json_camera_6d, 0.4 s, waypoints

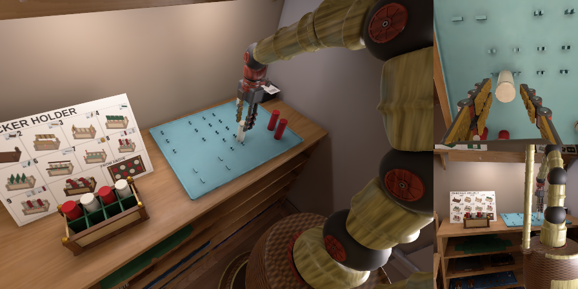R 114 -96 861, -6 69 72, -55 -63 55, 50. Base. Camera 1458, 7 -69 -72
{"arm": {"position": [0.114, -0.096, 0.861], "rotation": [-0.833, 0.359, -0.420, -0.549, -0.627, 0.553], "gripper": 0.050}, "base": [0.000, 0.000, 0.000]}

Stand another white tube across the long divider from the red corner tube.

{"arm": {"position": [0.114, -0.096, 0.861], "rotation": [-0.833, 0.359, -0.420, -0.549, -0.627, 0.553], "gripper": 0.004}, "base": [0.000, 0.000, 0.000]}
